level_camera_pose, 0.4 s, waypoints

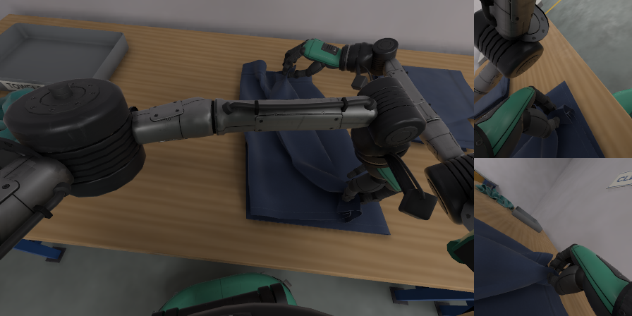R 163 400 547, -50 83 25, -75 -56 36, 0, tips 17 45 121, 21 59 125, 4 58 124, -12 54 122, -27 56 110. L 234 398 172, -24 97 0, -97 -24 -1, 0, tips 16 -40 123, 21 -56 125, 5 -56 125, -13 -51 121, -28 -52 110. Base. Head -12 48. Camera 445, 3 84 54, 100 -3 0
R541600387450583525425444536000t500500500i500500500m500500500r500500500l500500500 L558599293476597500403476499000t500500500i500500500m500500500r500500500l500500500 B500500500 E500500

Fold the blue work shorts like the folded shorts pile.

R541601387450583525425444535000t501508497i499493498m500498499 L559602293475597500403475499000t501487495i499510496m499503499r500501500l500501500 E500501
